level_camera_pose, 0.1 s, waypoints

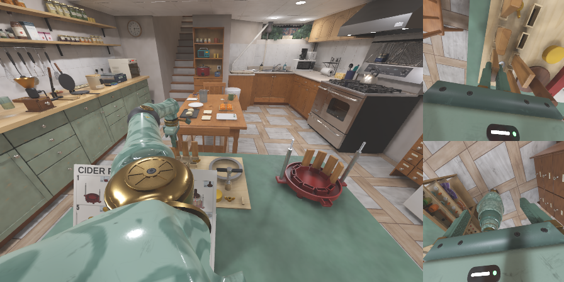R 346 282 -392, -1 100 1, -28 1 -96, 110. L -204 447 709, 0 100 0, -6 0 -100, 11. Base. Head 72 31. Camera 552, 0 51 86, 100 0 0
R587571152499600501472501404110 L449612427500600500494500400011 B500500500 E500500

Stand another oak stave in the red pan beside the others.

L449601427500600500496500400000 E501500
